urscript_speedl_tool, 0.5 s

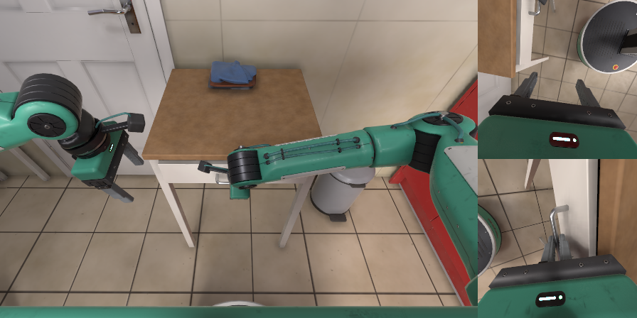R -8 585 394, -10 90 43, 0 -43 90, 10. L -229 411 288, 18 98 9, 0 10 -100, 80. Base. Head 0 50. Camera 1307, 0 77 64, 100 0 0

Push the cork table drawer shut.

speedl(in_tool([-0.001, 0.012, 0.006, 0.00, 0.00, 0.00]), a=5) # right
rq_move(237) # right
speedl(in_tool([0.000, 0.000, 0.000, 0.00, 0.00, 0.00]), a=5) # left
rq_move(69) # left
set_base([0.000, 0.000, 0.000])
set_head([0.00, 0.00])
